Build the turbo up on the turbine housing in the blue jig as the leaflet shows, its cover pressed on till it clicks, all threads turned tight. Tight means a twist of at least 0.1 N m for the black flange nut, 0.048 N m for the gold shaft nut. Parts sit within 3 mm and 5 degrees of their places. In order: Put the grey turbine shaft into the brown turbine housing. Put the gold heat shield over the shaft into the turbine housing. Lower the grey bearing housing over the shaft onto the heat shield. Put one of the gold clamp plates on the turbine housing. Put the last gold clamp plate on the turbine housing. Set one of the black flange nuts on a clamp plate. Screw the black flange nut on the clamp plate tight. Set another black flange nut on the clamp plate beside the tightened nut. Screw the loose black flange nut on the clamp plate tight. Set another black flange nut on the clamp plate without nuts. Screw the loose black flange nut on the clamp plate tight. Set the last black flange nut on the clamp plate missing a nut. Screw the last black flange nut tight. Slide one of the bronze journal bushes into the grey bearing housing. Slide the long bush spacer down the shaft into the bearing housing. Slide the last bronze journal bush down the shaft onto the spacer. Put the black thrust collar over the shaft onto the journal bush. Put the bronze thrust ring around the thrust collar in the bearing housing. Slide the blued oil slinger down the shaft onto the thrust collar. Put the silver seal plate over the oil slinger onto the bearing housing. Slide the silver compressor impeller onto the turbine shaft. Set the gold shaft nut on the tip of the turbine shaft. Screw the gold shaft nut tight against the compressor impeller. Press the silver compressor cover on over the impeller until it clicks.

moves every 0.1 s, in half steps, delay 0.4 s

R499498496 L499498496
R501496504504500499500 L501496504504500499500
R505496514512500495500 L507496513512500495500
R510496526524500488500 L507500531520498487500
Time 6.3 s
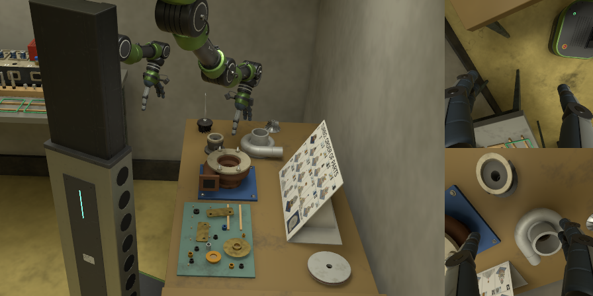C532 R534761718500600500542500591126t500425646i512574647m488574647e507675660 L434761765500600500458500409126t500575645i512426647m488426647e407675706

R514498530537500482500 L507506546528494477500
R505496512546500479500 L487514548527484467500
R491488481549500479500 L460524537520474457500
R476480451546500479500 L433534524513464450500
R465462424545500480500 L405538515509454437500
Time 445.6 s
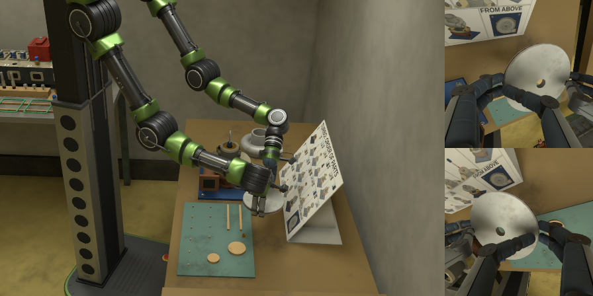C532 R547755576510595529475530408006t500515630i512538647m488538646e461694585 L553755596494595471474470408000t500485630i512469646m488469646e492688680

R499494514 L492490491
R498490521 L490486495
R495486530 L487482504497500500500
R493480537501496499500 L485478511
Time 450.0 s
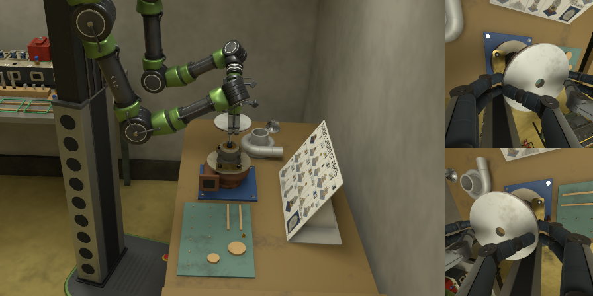C532 R523723650501596529499529404006t500515630i512538647m488538646e442706611 L523723671501595469498469405000t500485630i512467646m488467647e444710716

R497498511 L496498490
R495502510503498497500 L495502488
R493508510 L493508487
R491514508 L492516486496500498500
R491522508501500499500 L492524486
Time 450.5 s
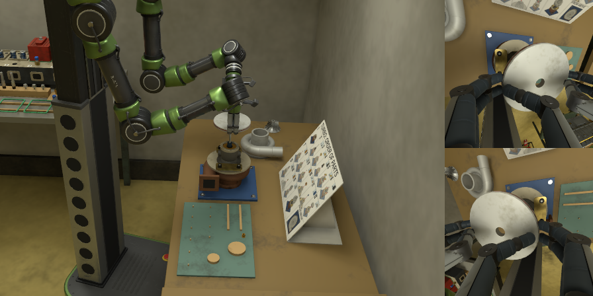C532 R523723651501596529499529404006t500515630i512538647m488538646e441706612 L522723672501595469499469405000t500485630i512467646m488467647e443710716

R491528508 L492530486
R493536510 L493536487497500497500
R495540510 L495538488
R497544511 L495542488
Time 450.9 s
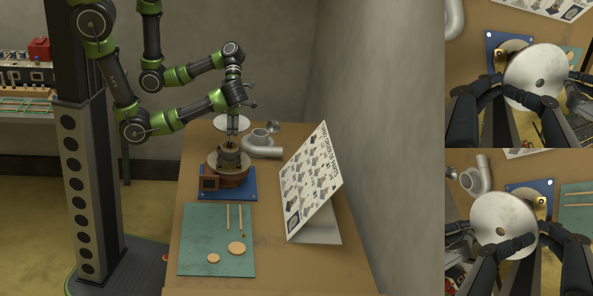C532 R522725651502596529500529404006t500515630i512538647m488538646e440706611 L522725672501595469499469405000t500485630i512467646m488467647e442710716

R497544511 L496544490
R497542511 L496542490
R497536511 L496538490
R497528511 L496528490
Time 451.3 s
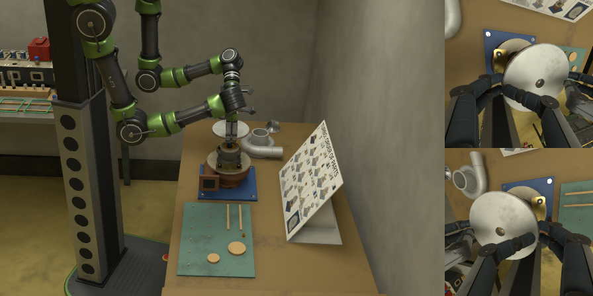C532 R522732650502596528500528404006t500515630i512538647m488538646e438707611 L522732672502595469499469405000t500485630i512467646m488467647e439709717

R497518511 L496518490
L496508490
hold
hold
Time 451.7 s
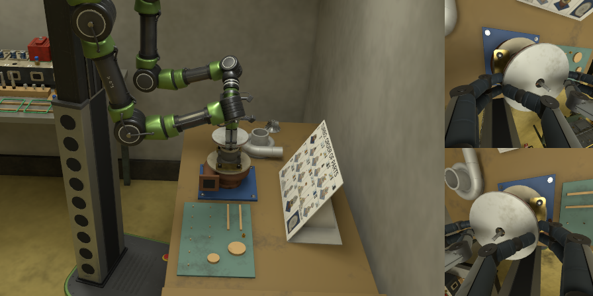C532 R522739650502596528500528404006t500515630i512538647m488538646e436707611 L521739672503595469499469405000t500485630i512467646m488467647e436709717

hold
hold
R497498511 L498498489
R497500511 L498500489
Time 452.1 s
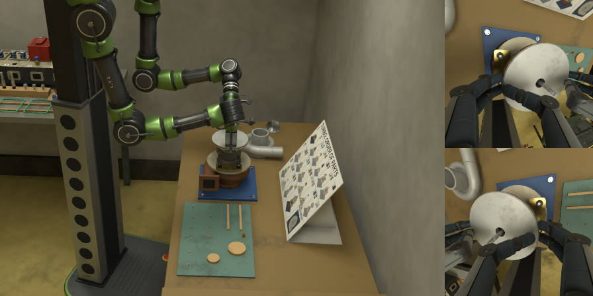C532 R522741650502596528500528404006t500515630i512538647m488538646e435707611 L521742672503595469499469405000t500485630i512467646m488467647e436709717

R495504510 L498502489
R495504510 L498504489
R495506510 L496508487
R497508511 L496510487
R497510511 L496510490
R497510511 L496508490
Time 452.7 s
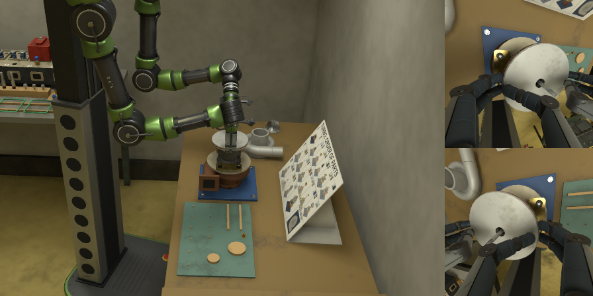C532 R521742650502596528500528404006t500515630i512538647m488538646e435707611 L522742671503595469499469405000t500485630i512467646m488467647e436709717

R497508511 L496508490
R498508513 L498508489
R498506513 L499508490
R498504513
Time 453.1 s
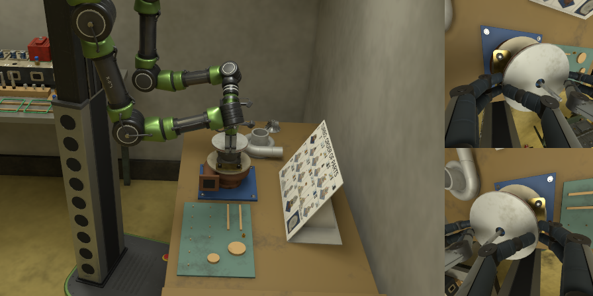C532 R521744650502596528500528404006t500515630i512538647m488538646e435707611 L521745671503595469499469405000t500485630i512467646m488467647e435709717

L497500491
R497498511 L496498490
hold
hold
